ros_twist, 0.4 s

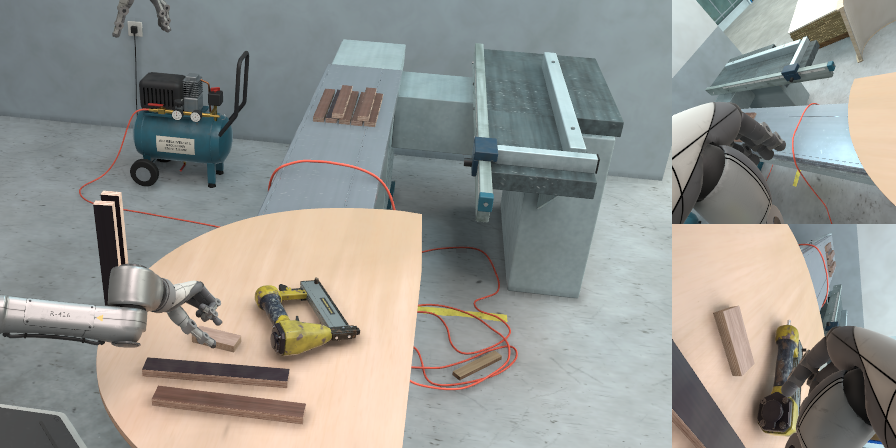R 372 -639 986, 49 -42 -77, 66 75 0, 37, tips 13 14 134, 16 87 136, 7 47 80, -11 44 72. L 544 -28 1415, 0 0 -100, -100 0 0, 104, tips 9 10 133, 25 -112 135, 6 -113 135, -11 -113 131. Camera -252 -1803 1986, 54 68 -49, 80 -60 4

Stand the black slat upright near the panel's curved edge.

right_twist: {linear: {x: 0.001, y: -0.002, z: -0.080}, angular: {x: -0.02, y: -0.02, z: 0.00}}
right_gripper: {position: 0.036}
right_thumb: {thumb_x: -0.001, thumb_y: 0.003, thumb_z: 0.000}
right_index: {index_x: 0.000, index_y: -0.003, index_z: 0.000}
right_middle: {middle_x: 0.000, middle_y: 0.000, middle_z: 0.000}
right_ring: {ring_x: 0.000, ring_y: 0.000, ring_z: 0.000}
left_twist: {linear: {x: 0.000, y: 0.000, z: 0.000}, angular: {x: 0.00, y: 0.00, z: 0.00}}
left_gripper: {position: 0.104}
left_thumb: {thumb_x: 0.000, thumb_y: 0.000, thumb_z: 0.000}
left_index: {index_x: 0.000, index_y: 0.000, index_z: 0.000}
left_middle: {middle_x: 0.000, middle_y: 0.000, middle_z: 0.000}
left_ring: {ring_x: 0.000, ring_y: 0.000, ring_z: 0.000}
